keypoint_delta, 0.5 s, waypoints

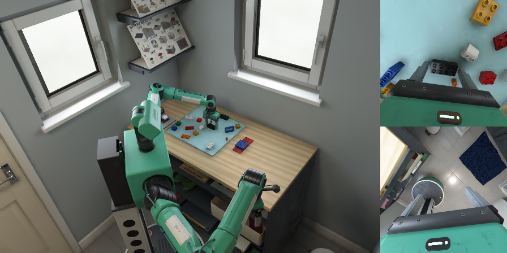R 171 1103 779, 0 100 0, 20 0 -98, 110. L 42 1350 1701, 0 100 -1, -76 0 65, 77. Base. Camera 1374, -5 62 78, 100 8 0

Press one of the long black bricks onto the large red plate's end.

R500500500 L501499498519499484476501521 B500500500
